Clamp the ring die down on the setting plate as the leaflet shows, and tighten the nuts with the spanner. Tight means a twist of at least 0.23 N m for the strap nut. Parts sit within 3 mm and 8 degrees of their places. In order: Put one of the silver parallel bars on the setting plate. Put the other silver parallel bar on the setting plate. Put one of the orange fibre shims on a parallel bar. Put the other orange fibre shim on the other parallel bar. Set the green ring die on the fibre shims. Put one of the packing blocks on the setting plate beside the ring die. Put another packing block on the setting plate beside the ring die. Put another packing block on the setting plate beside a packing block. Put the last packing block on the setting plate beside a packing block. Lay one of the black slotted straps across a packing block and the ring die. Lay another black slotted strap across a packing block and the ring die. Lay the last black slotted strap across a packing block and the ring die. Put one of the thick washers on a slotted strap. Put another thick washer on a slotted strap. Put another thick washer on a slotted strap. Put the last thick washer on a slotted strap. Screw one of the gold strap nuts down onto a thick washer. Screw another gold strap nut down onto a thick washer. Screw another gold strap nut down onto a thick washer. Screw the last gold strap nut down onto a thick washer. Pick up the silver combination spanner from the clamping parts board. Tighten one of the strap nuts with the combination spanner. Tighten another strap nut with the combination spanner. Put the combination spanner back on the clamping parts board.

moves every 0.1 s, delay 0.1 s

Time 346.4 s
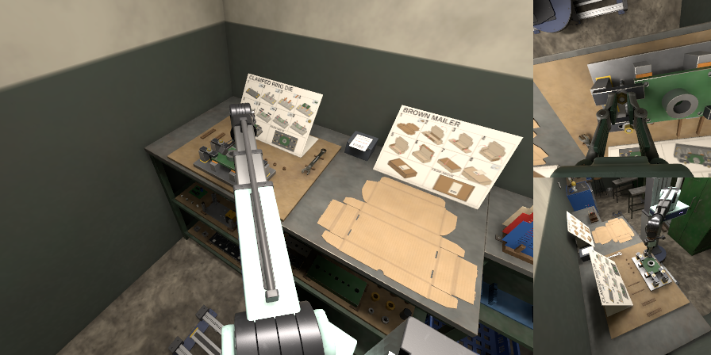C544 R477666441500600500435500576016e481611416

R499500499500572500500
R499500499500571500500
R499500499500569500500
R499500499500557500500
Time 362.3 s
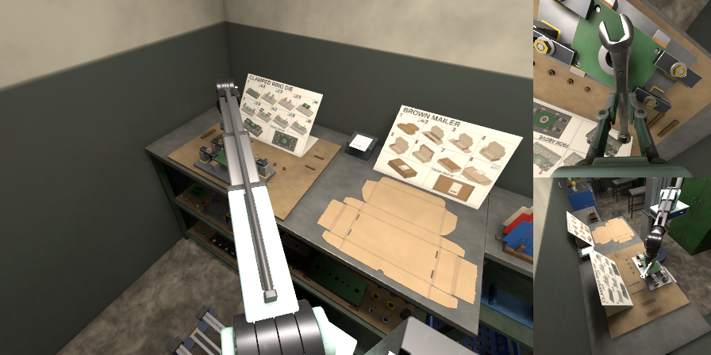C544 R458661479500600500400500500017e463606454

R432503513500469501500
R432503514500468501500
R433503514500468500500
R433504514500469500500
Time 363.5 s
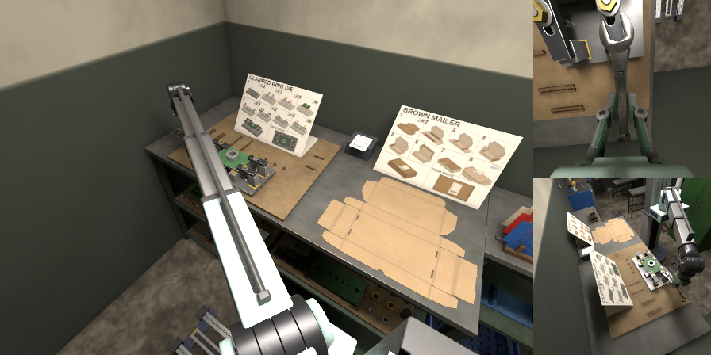C544 R412667487500600500435500424017e422611464

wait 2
R501500499500500499500
R503499499500501499500
R505499498
R506499497
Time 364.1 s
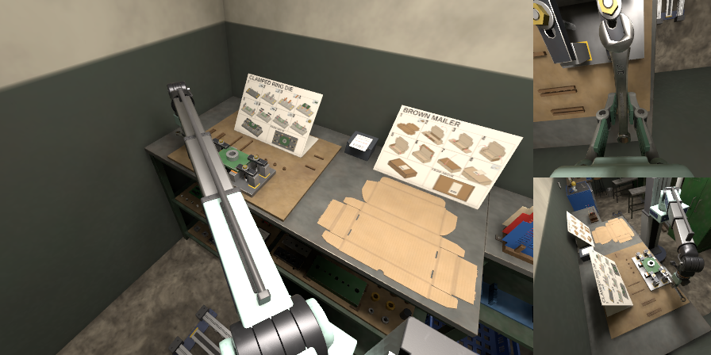C544 R413667487500600500435500424017e422611464

R507499497
R507499496
R507499497
R507500497
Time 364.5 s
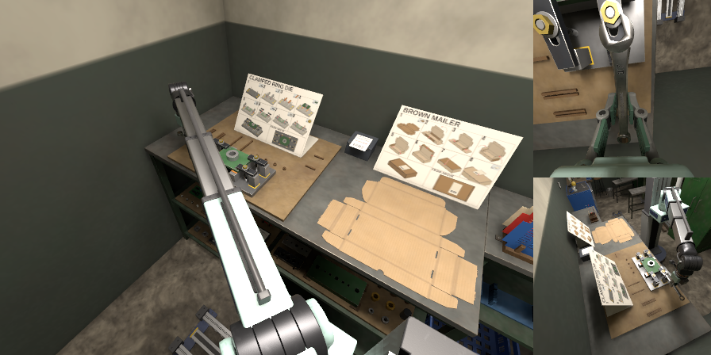C544 R415667486501600500435500424017e424611463

R507500497
R507500497
R507499497
R505499497
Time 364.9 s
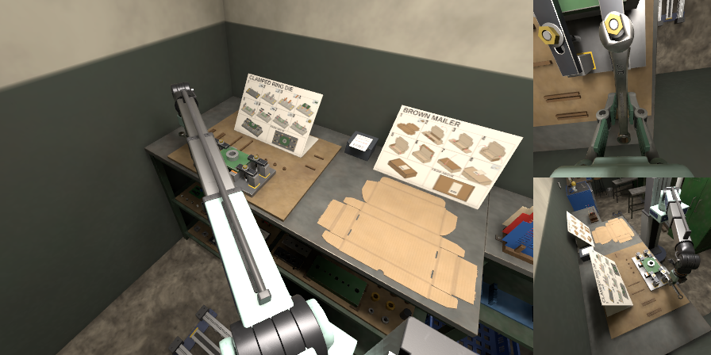C544 R417667485501600500435500424017e426611462

hold
hold
hold
hold
R504500503500505500500
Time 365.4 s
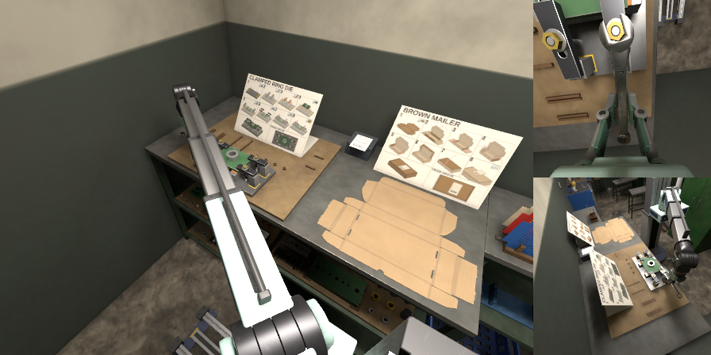C544 R418667485500600500435500424017e427611461

R507500506500511500500
R511500510500518500500
R514500512500522500500
R516500512500524500500
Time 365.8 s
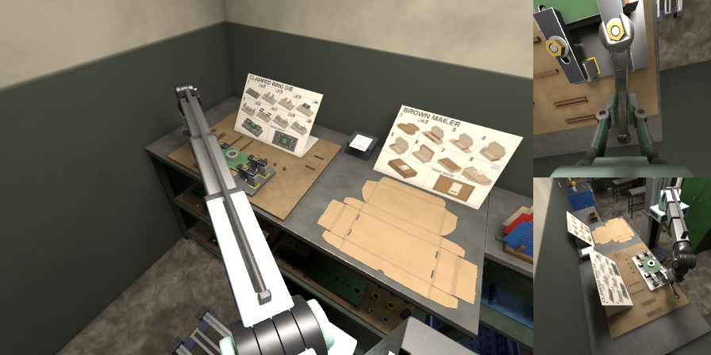C544 R420667487500600500426500433017e429611463

R518500512500525500500
R519500510500526499500
R520500509500526499500
R519499507500524499500
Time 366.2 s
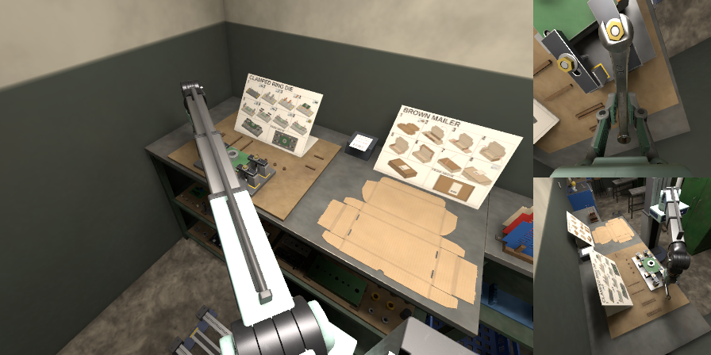C544 R426667491500600500410500457017e433611467

R518499506500522500500
R515499504500518500500
R512500502500513500500
R508500501500508499500
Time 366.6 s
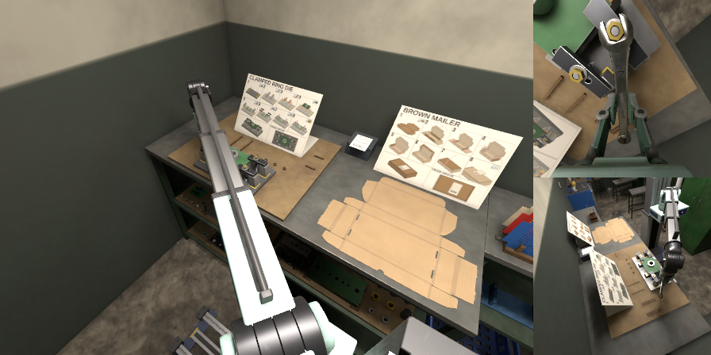C544 R431667493500600500402500478017e438611469

R505500500
hold
hold
hold
hold
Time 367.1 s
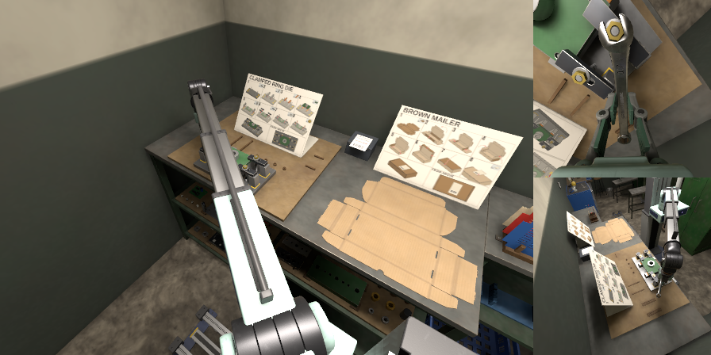C544 R432667493501600500402501483017e439611469

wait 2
R500500499500498500500
R497500499500495500500
R494500504500494500500
R492499510
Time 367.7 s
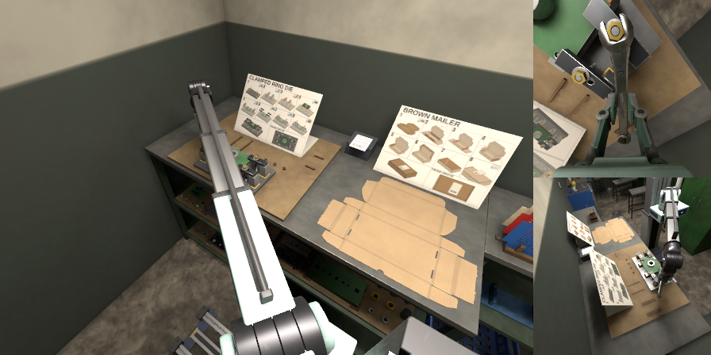C544 R431667493501600500402501480017e439611469

R490496519500499500500
R491492525500501500500
R503490533500504500500
R517491539500507500500
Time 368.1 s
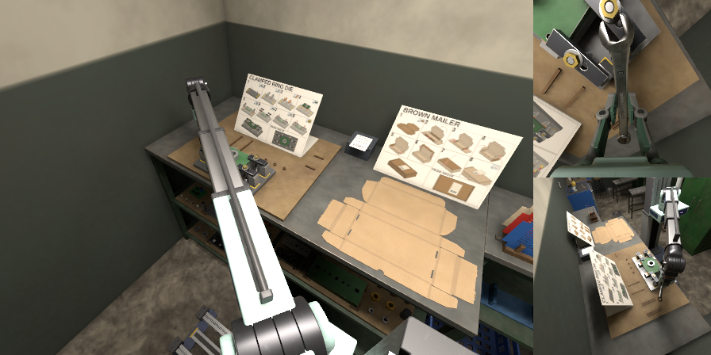C544 R428665499501600500402501479017e436610474

R529493543500508500500
R535496542500508500500
R532501532500508500500
R527506520500508500500
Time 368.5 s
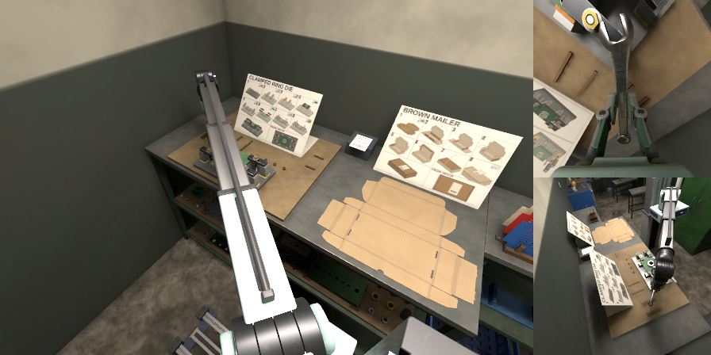C544 R437663513501600500401501488017e442608487

R518509507500506500500
R510509499
R505506497
hold
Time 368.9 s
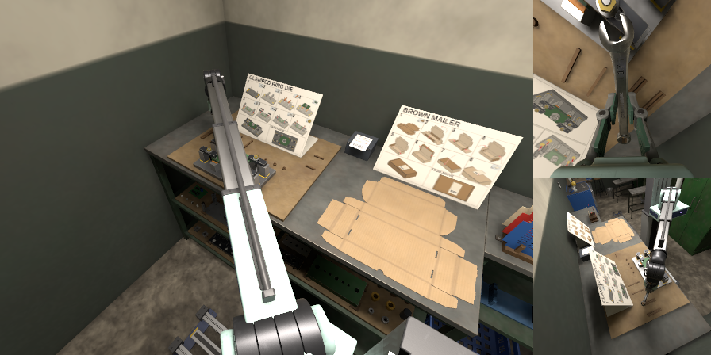C544 R443666515501600500400500494017e449610491

hold
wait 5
R500499498
R501500496
R501500494500500501500
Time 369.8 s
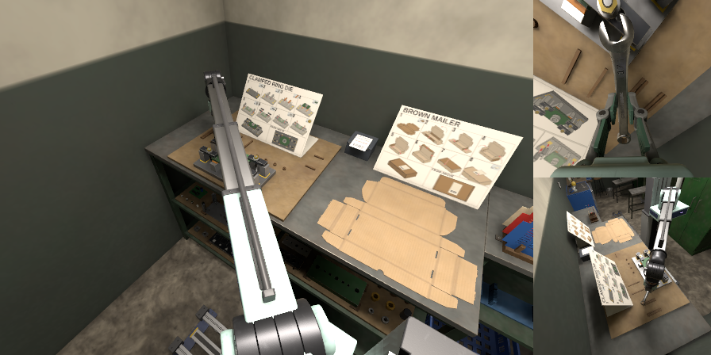C544 R443667515501600500400501494017e449611491

R502500493
R503499493
R503499493
R503499492
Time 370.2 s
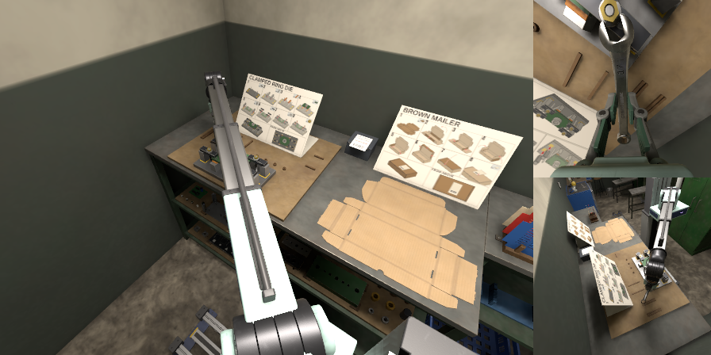C544 R444667513500600500400500494017e450611489

R502500493
R502500493
R502500493
R503499493
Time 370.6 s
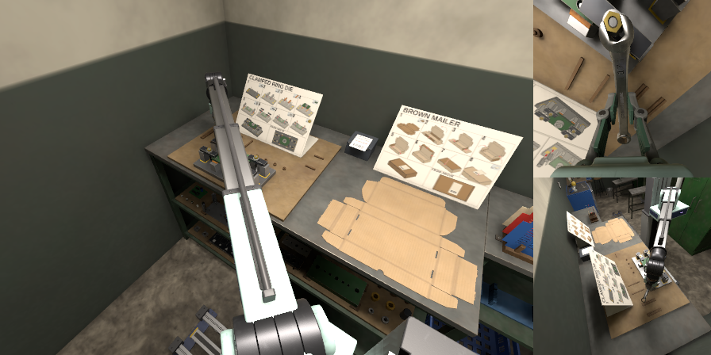C544 R445667511500600500400500494017e451611486

R502499494
hold
hold
hold
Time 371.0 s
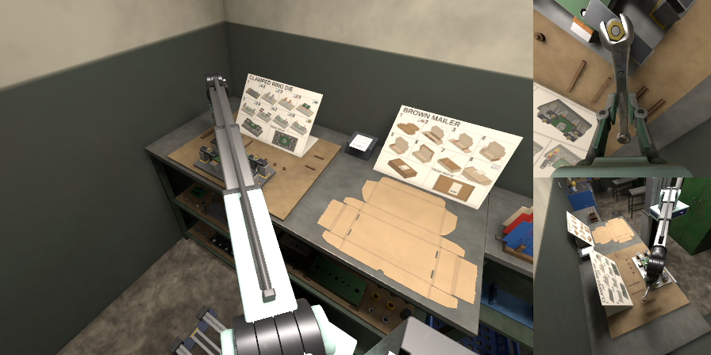C544 R445667509500600500400500494017e451611484

hold
R505500499500505500500
R509500499500511500500
R515500499500518500500
R518500498500522499500
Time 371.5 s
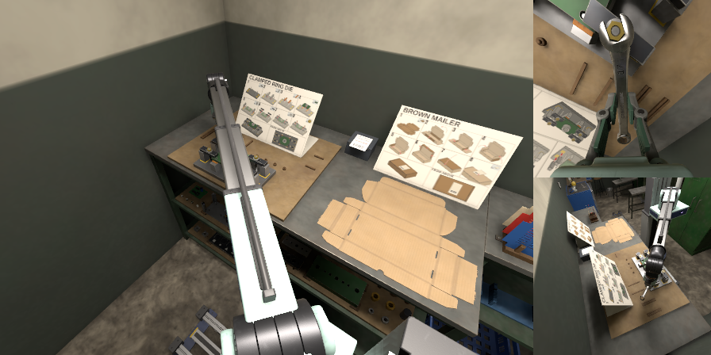C544 R447667509499600500400499502017e453611484

R519500496500524499500
R520500495500525500500
R520500493500525500500
R519500492500525500500
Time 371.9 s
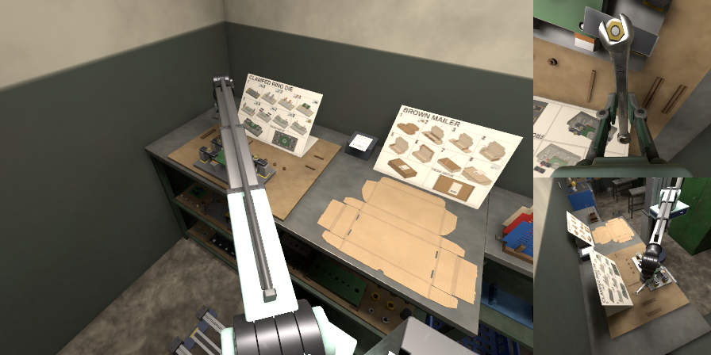C544 R453667508500600500404500529017e458611484

R517500491499523500500
R515500491499521500500
R512500492499517500500
R509500493500513500500
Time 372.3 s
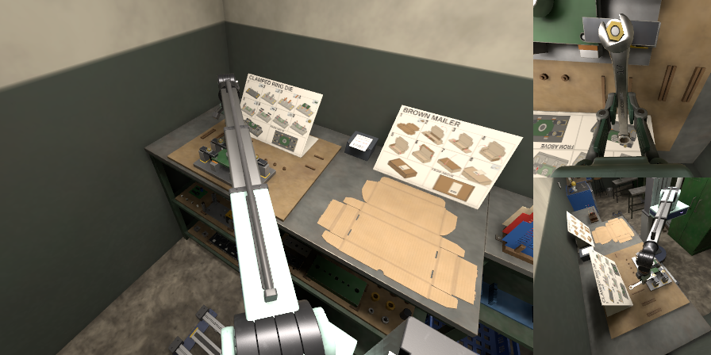C544 R459667506500600500415500552017e463611481

hold
R503500497500504500500
hold
hold
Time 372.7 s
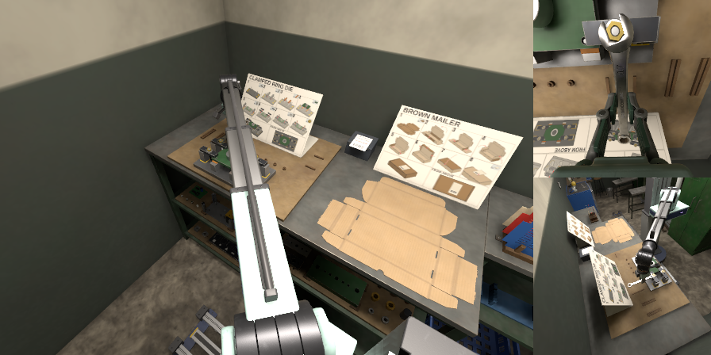C544 R461667505500600500419500559017e465611480

R500500498
hold
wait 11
R498500500500497500500
R497500502500495500500
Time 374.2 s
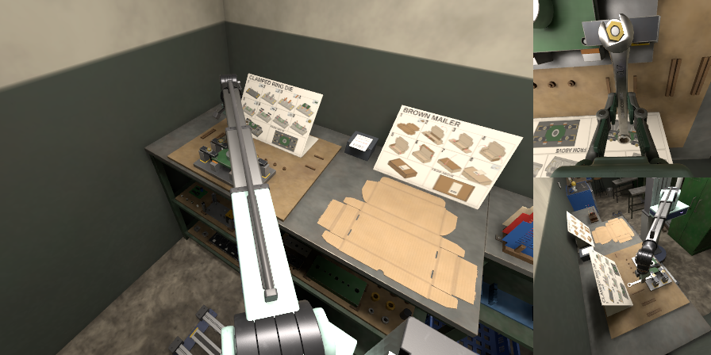C544 R461667505500600500420500560017e465611480

R499499508500495500500
R502499514
R507495519500501500500
R512490518500505500500
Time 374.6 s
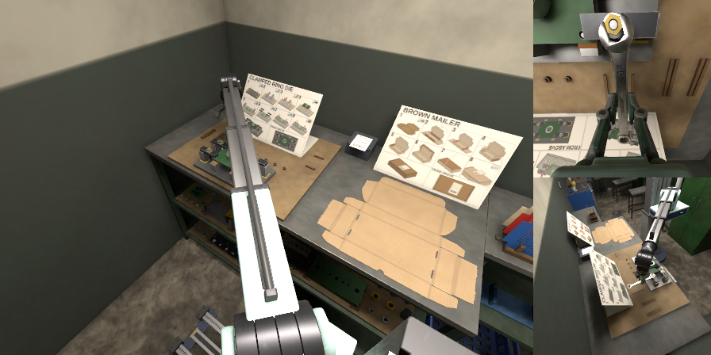C544 R461667508500600500417500556017e465611482

R523487500500510500500
R533486478500515500500
R541487460500519500500
R543488452500521500500
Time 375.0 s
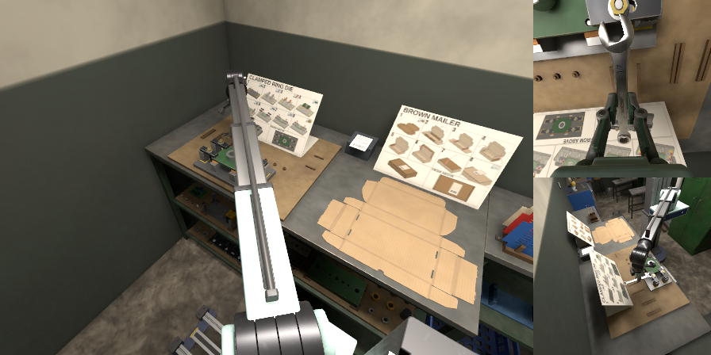C544 R469663506500600500425500566017e471608483

R542492449500522500500
R541495447500522500500
R540498446500522500500
R538499445499521500500
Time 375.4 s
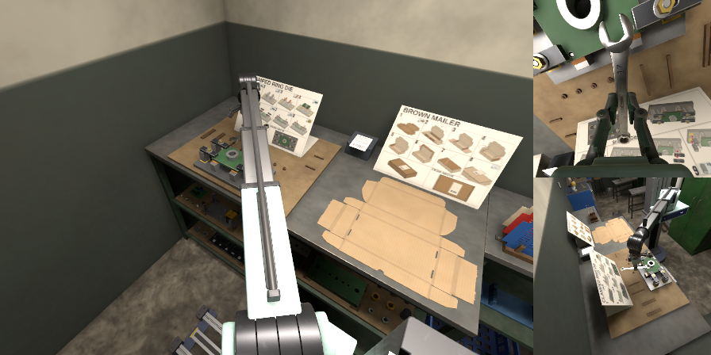C544 R482660489500600501443499582017e483606467

R537501445499519500500
R536502444499518500500
R536503444500519500500
R535504443500519500500
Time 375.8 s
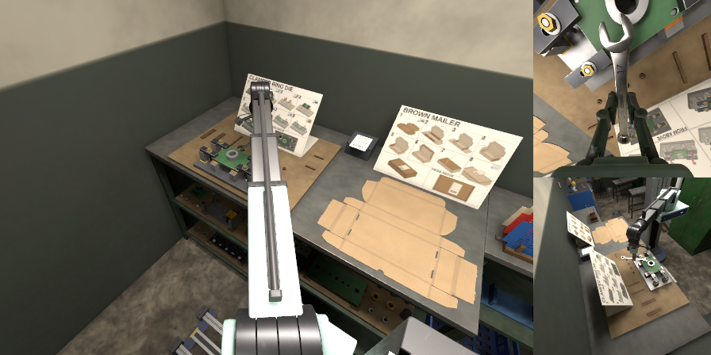C544 R495661471500600500463500593017e495606448

R534505444500518499500
R532506445500517499500
R524509453499517500500
R514511463499517500500
